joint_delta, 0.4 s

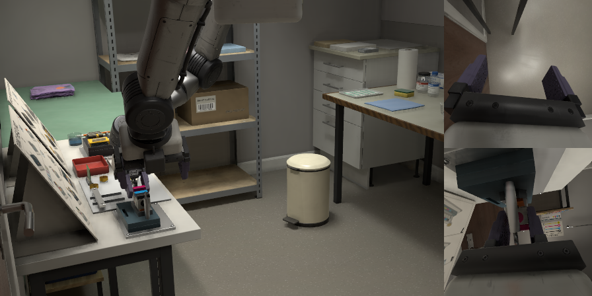R joints 21 24 -66 82 80 -56 -85, 314 -17 77, -31 65 -69, -90 -43 -1, 31. L joints 15 101 -80 128 -63 15 -87, 181 395 274, 12 -54 -83, -96 -29 5, 94. Torso joints 776. Base. Camera -18 1306 601, 8 -95 -30, -100 -7 -4

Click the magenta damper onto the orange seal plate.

R498491500476503504482469 B500500500
